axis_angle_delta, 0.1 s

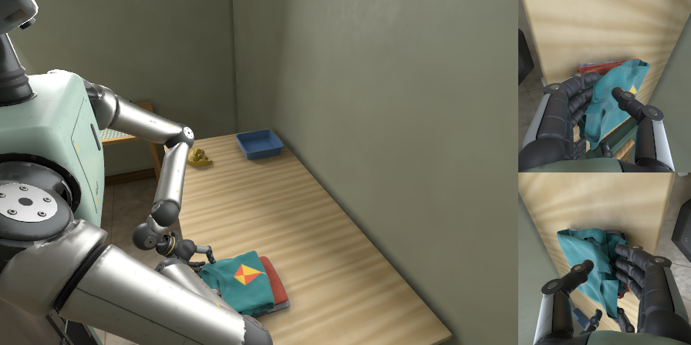R 313 -81 98, 63 2 -78, -78 3 -63, 33, tips 0 -26 145, 23 24 147, 0 25 147, -23 25 147. L 326 73 99, 64 -2 -77, 77 2 64, 20, tips 0 20 145, 23 -18 147, 0 -18 147, -23 -18 147. Base. Camera 268 -572 897, 28 77 -57, 94 -34 0

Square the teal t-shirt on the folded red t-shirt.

right position: -0.2 0.1 0.0; rotation: -0.03 1.00 -0.05 0.8; gripper: 3.9; thumb: 0.0 -0.2 0.0; index: 0.0 0.2 0.0; middle: 0.0 0.2 0.0; ring: 0.0 0.2 0.0
left position: -0.3 0.0 -0.1; rotation: 0.01 1.00 0.01 1.2; gripper: 2.6; thumb: 0.0 0.2 0.0; index: 0.0 -0.2 0.0; middle: 0.0 -0.3 0.0; ring: 0.0 -0.3 0.0
base: 0.0 0.0 0.0
